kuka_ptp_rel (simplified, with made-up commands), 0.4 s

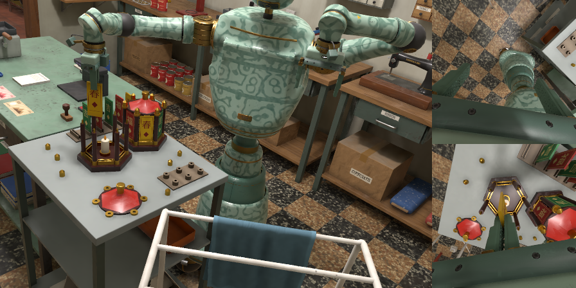R joints 91 66 -72 83 135 -132 -38, 484 -467 286, -1 0 -100, -98 -21 1, 4. L joints 148 54 -114 120 162 -114 99, 353 239 409, 1 1 -100, 0 -100 -1, 110. Torso joints 368. Base. Camera 1612 238 852, -85 -20 -50, -30 95 13

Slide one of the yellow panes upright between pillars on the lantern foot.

R: PTP_REL {A1 -9.47, A2 -7.73, A3 2.84, A4 -0.89, A5 -10.98, A6 9.32, A7 -12.48}
R: GRIP(0.4)
L: PTP_REL {A1 0.05, A2 0.00, A3 0.01, A4 0.06, A5 0.03, A6 0.01, A7 0.05}
